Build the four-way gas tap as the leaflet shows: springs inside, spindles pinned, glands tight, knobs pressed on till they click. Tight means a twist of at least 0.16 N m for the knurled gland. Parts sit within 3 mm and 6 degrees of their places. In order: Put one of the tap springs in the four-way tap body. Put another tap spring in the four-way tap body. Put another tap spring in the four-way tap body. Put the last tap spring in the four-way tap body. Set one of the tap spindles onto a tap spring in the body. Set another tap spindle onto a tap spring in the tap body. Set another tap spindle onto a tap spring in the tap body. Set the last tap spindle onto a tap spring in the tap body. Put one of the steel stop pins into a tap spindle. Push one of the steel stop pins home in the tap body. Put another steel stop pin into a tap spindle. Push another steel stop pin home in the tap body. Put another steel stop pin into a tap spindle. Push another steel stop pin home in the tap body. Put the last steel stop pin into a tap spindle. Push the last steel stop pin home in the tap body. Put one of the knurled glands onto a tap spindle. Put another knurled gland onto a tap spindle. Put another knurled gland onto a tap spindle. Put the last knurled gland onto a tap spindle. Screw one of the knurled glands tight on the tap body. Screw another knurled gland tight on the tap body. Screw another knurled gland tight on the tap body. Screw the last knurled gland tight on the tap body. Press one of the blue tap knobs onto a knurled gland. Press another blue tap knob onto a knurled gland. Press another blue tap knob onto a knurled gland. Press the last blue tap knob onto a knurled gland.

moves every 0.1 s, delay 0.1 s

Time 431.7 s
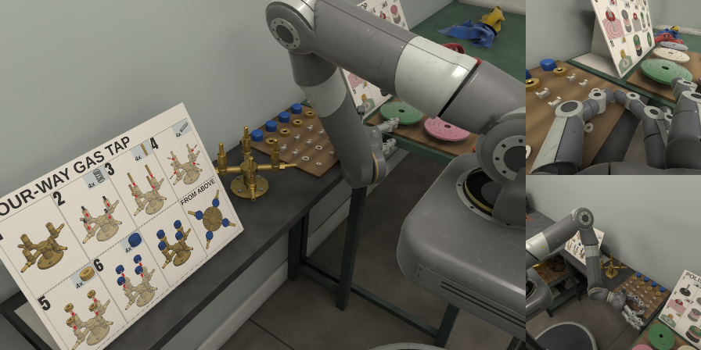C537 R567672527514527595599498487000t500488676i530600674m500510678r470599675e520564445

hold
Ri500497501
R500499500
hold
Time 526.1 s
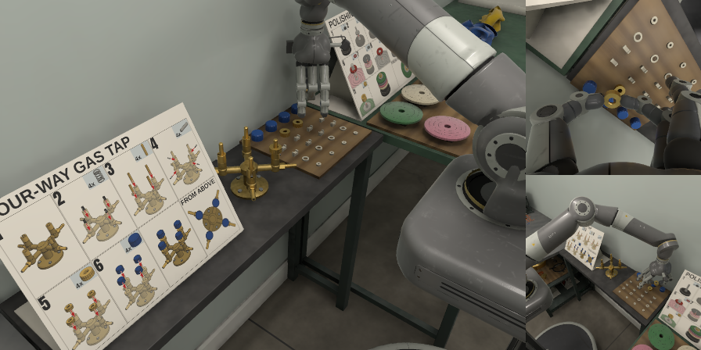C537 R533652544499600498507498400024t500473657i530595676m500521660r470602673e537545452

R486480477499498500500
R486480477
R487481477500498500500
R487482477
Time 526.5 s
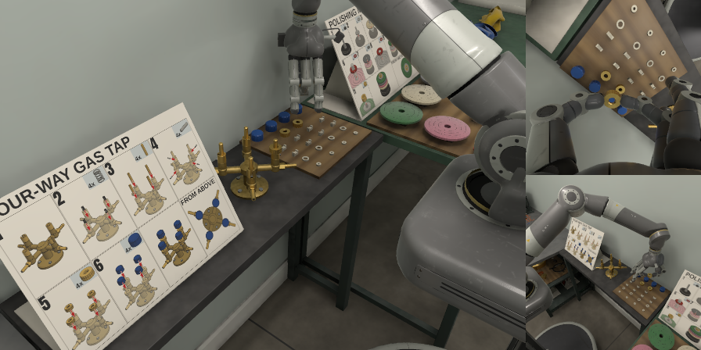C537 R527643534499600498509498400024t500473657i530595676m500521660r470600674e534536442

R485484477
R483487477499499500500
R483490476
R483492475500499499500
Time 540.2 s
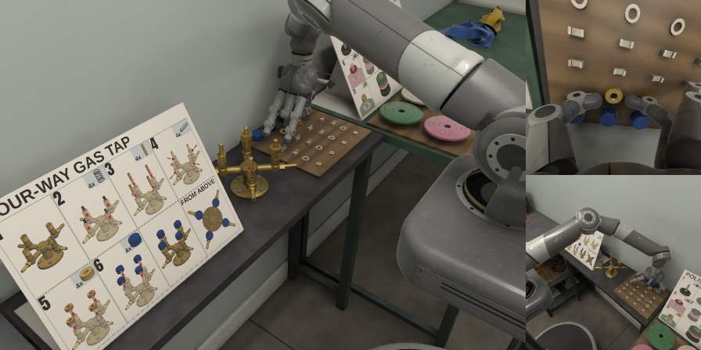C537 R527674542495600494451493413035t500470658i530622659m500529660r470625657e533561457

R502501502
R503500503
R503500503
R503500504
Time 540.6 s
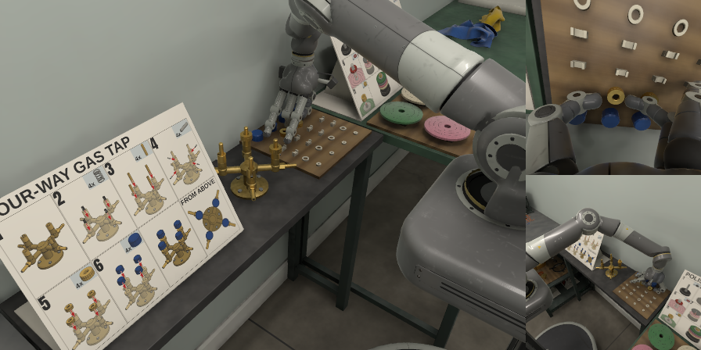C537 R528674543495600494451493413036t500470658i530622659m500529660r470625657e533562458

R503500504m500499500
R503500504
R503499504
R503499504
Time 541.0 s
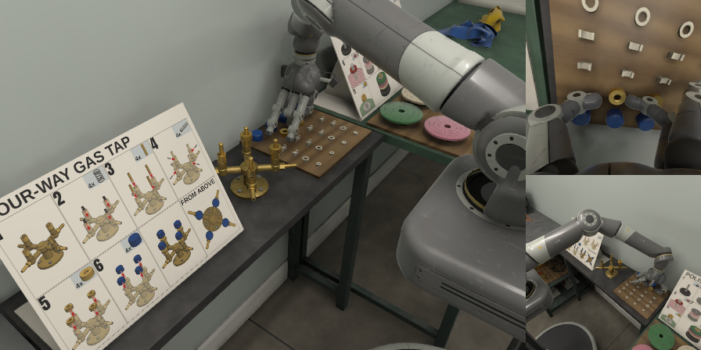C537 R529674545495600494451493413035t500470658i530622659m500529660r470625657e535563460

R503500504m500499499
R503500504
R503500503
R503500503
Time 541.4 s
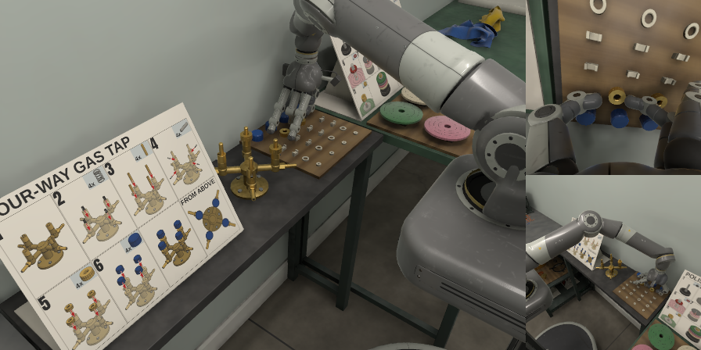C537 R531674546495600494451493413034t500470658i530622659m500528660r470625657e536564461

R502500503
R501501503
R500501500
R499500498m500501501
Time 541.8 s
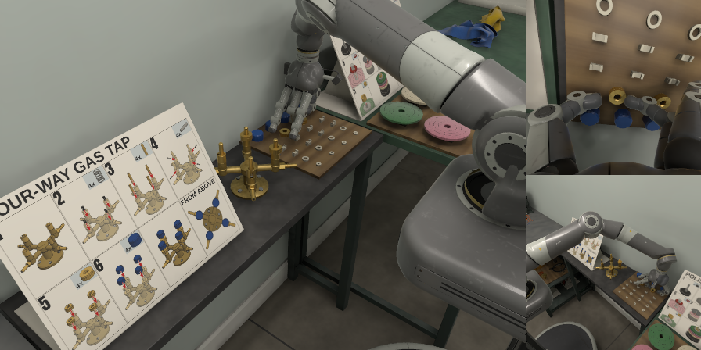C537 R532674548495600494451493413034t500470658i530622659m500528659r470625657e536564462

hold
hold
hold
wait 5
R500500499501501499500
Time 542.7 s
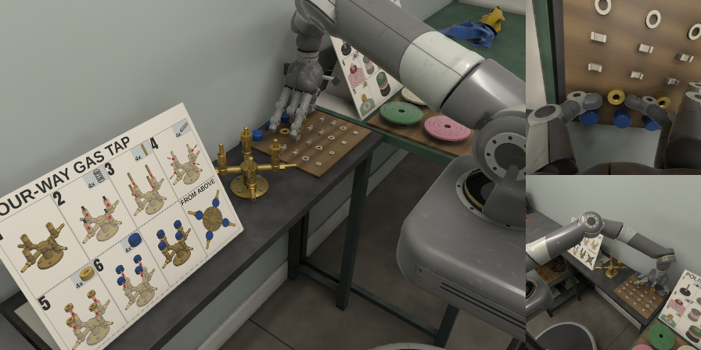C537 R531674547495600494451493413035t500470658i530622659m500528660r470625657e536564461

R500500497501502499500
R499500496502503499500
R499501496502504499500
R499501497502503499500
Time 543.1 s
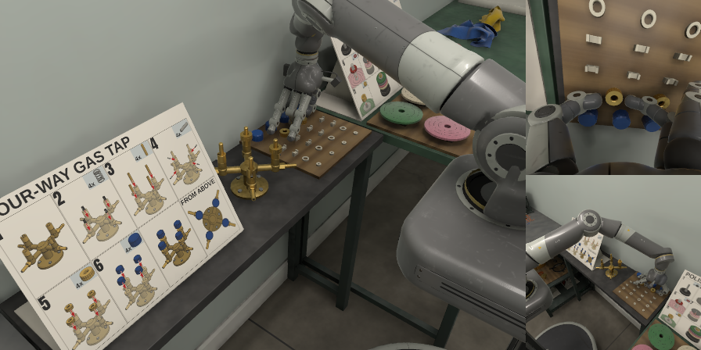C537 R531674546497600497447496416035t500470658i530622659m500528660r470625657e533563459

R500501499
R500501500
R501502500
R501502500
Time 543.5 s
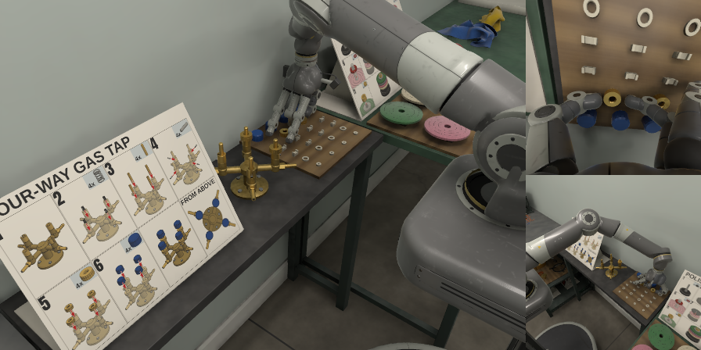C537 R531675545497600498446497416035t500470658i530622659m500528660r470625657e533563458

R500502500
R500502500
R500502500
R500502500
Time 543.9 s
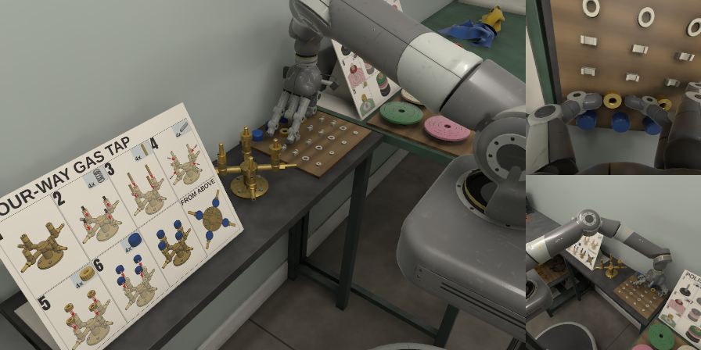C537 R531676545497600498446497416035t500470657i530622659m500529660r470625657e533563458

hold
R500500500t500499501
Rm500499500
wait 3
Rt500499501
hold
R500501500
Rt500504501i500503498m500495500
Rt500505500
Rm500495500
Rt500504500m500495500
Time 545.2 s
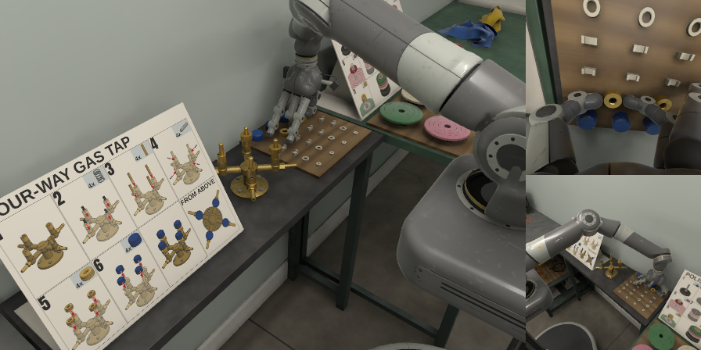C537 R531676546497600498446497416028t500473658i530624658m500524660r470625657e533563458

Rt500499500m500499500
Rt500500499i500499501m500497498r500499501
Rt500501498i500494505m500495497r500494505
Rt500503498i500493506m500493496r500493506
Ri500492506r500493506
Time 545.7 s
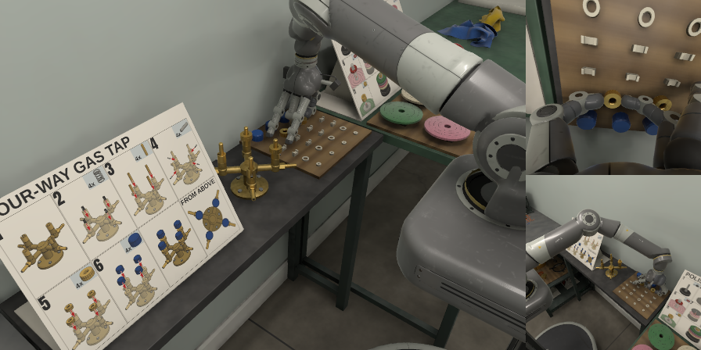C537 R531676545497600498446497416025t500473657i530622659m500522659r470622659e533563458

Rt500505499i500492506m500493498r500492506
Ri500492506r500492506
Ri500492505r500492506
Ri500492505r500492505
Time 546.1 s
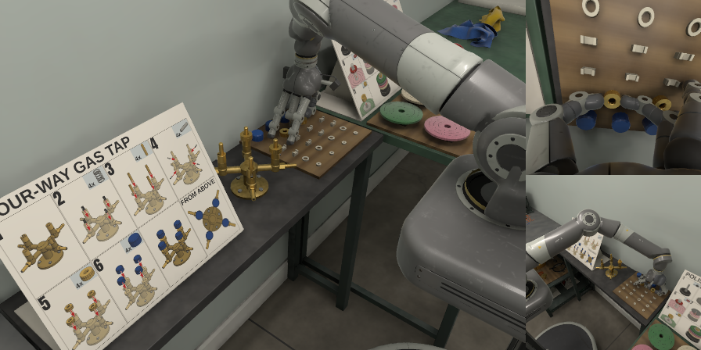C537 R531676545497600498446497416024t500474657i530615665m500521659r470615665e533563458

Ri500492505r500492505
Ri500492505m500493497r500492505
Ri500492505r500492505
R500499501
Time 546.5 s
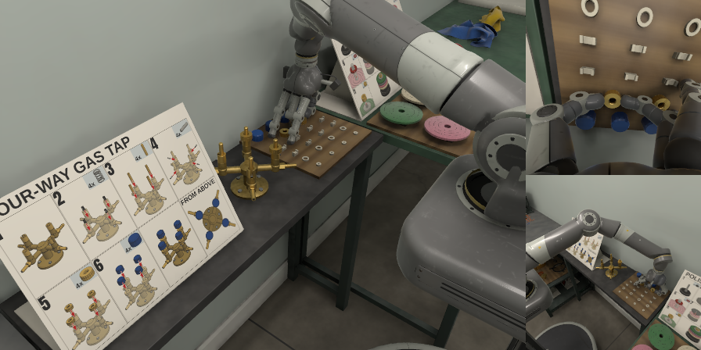C537 R531675545496600497446495416024t500474657i530612667m500521660r470612667e533563459

R500496500i500492505r500492505
R499495498i500492505r500492505
R498493497501500499500i500492505r500492505
R497490496i500492504r500492504
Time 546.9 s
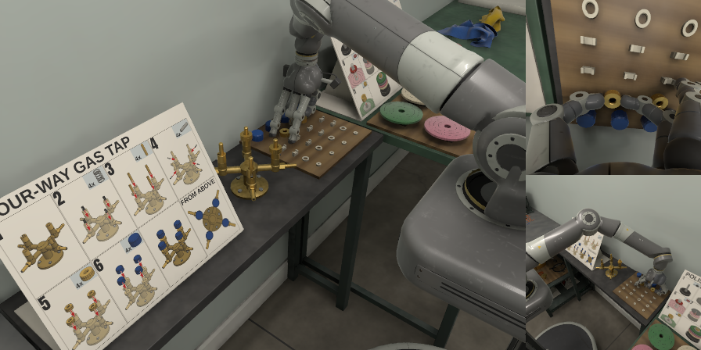C537 R531674545497600497446496416024t500474657i530604671m500521660r470605672e532561457

R498488495500498499500i500492504r500494503
R499485495500495499500
R500480494500492500500i500496502r500496502
R501473491500488500500
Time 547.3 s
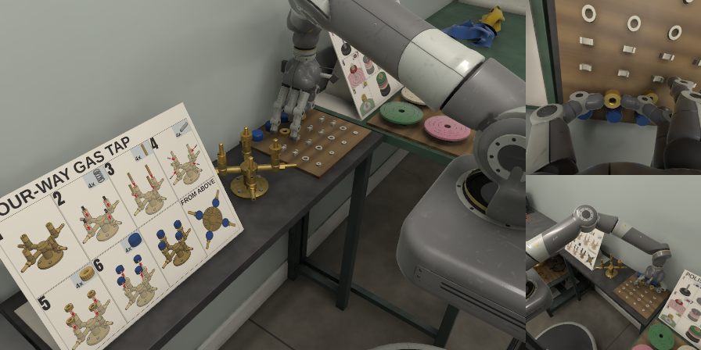C537 R530668543498600498450497413024t500474657i530596676m500521660r470598675e532556454

R500471489500485500500
R498474488500484500500
R498480487500484499500
R496485486500483499500
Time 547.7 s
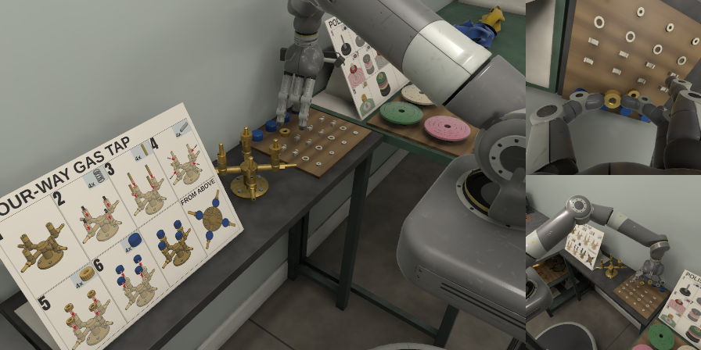C537 R530656538498600498471497404024t500474657i530595676m500521660r470595676e531546447

R495488485499484500500
R494488485499484500500
R494489485500484500500
R494488485500484500500
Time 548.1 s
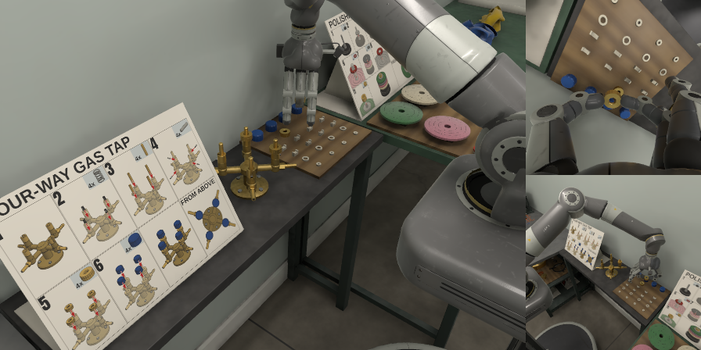C537 R527650531499600497497497400024t500474657i530595676m500521660r470595676e530540441

R495489485499484500500
R494489485499484500500
R494488485500484500500
R494488484500484500500
